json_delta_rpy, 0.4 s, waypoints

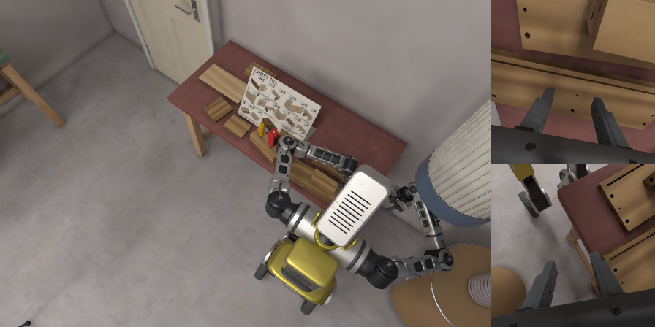R 412 -155 104, -26 28 -92, 34 92 19, 45. L 463 64 81, 28 -3 -96, 8 100 -1, 50. Base. Camera -346 71 1580, 34 26 -90, 58 -81 -2

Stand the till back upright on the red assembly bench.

{"right": {"position": {"x": 1.1, "y": 0.9, "z": -0.3}, "rotation": {"roll": 0.4, "pitch": -0.5, "yaw": 1.5}}, "left": {"position": {"x": 0.9, "y": 2.3, "z": -0.6}, "rotation": {"roll": 0.1, "pitch": 0.5, "yaw": 0.0}}, "base": {"forward": 0.1, "left": 0.0, "turn_left": 0.0}}
